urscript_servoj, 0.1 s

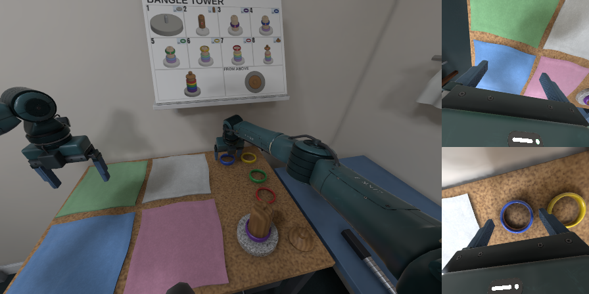R joints 77 11 -80 33 -111 65 -156, 703 -173 834, 34 1 -94, 1 -100 0, 95. L joints 94 51 -86 90 92 -97 39, 502 284 981, 0 0 -100, 0 -100 0, 110. Torso joints 362. Base. Head -12 35. Camera 115 -18 1308, 80 -17 -57, -21 -98 0
servoj([1.3408, 0.1907, -1.4041, 0.5831, -1.9321, 1.1317, -2.7232]) # right
rq_move(35) # right
servoj([1.6349, 0.8938, -1.4999, 1.5787, 1.6125, -1.6911, 0.6892]) # left
rq_move(0) # left
set_torso([0.362])
set_base([0.000, 0.000, 0.0000])
set_head([-0.2081, 0.6092])

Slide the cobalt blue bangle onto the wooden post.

servoj([1.3399, 0.1855, -1.4035, 0.5724, -1.9313, 1.1284, -2.7285]) # right
set_head([-0.2078, 0.6111])
